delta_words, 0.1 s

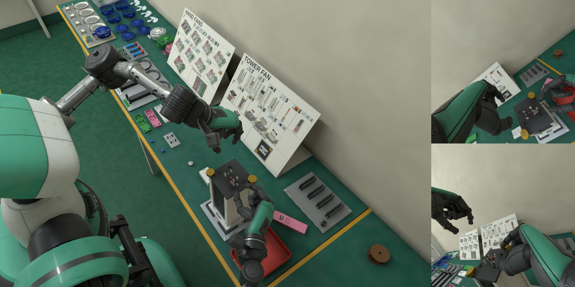R 49 713 391, -43 30 85, 82 -26 51, 11, tips 15 28 124, 15 65 125, 6 43 74, -9 40 66, -21 39 60. L 5 612 473, 0 100 0, -84 0 -54, 21, tips 15 -22 124, 15 -72 125, 6 -43 74, -10 -40 66, -22 -39 59. Base. Camera 985, -3 79 61, 100 4 0

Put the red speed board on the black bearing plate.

R left 2 down 1 near 1 tipleft 1 open 1i500500500m500500500r500500500l500500500 L right 0 open 1t500499500i500500500m500500499r500500500l500501499
